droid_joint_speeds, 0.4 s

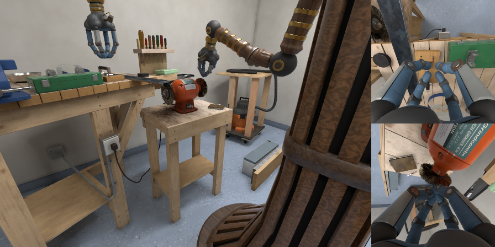R joints 29 9 -33 112 -10 -97 26, 676 -296 985, 39 -23 -89, 82 -35 45, 0, tips 0 -8 176, 13 -6 180, 9 8 177, -5 6 176. L joints 39 74 -82 74 73 -92 -2, 816 281 1112, 0 0 -100, -81 59 0, 20, tips 0 20 179, 20 0 178, 0 -20 179, -20 0 179. Torso joints 529. Base. Camera -150 569 1123, 71 -59 -39, -64 -77 -1

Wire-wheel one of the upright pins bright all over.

[-0.20, -0.01, 0.22, -0.01, -0.03, 0.00, 1.77, 0.98, 0.000, -0.018, 0.012, 0.038, 0.002, 0.024, 0.000, 0.030, 0.020, -0.031, 0.000, 0.021, 0.00, 0.00, 0.00, 0.00, 0.00, 0.00, 0.00, 0.90, 0.000, 0.000, 0.000, 0.000, 0.000, 0.000, 0.000, 0.000, 0.000, 0.000, 0.000, 0.000, 0.000, 0.000, 0.000, 0.000]
